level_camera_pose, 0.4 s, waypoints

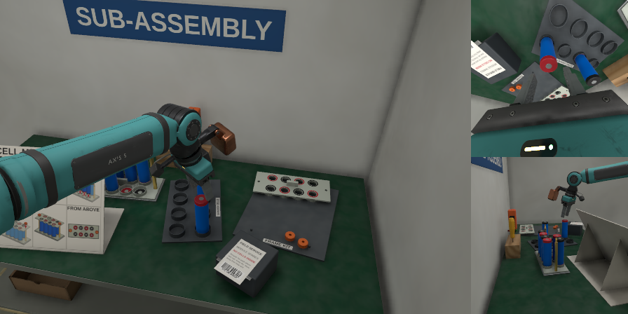R -77 619 723, 18 97 17, -67 0 75, 53. Camera 1587, 1 58 82, 100 -2 0
R481655431518597517433500575053

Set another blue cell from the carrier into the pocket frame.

R480667431
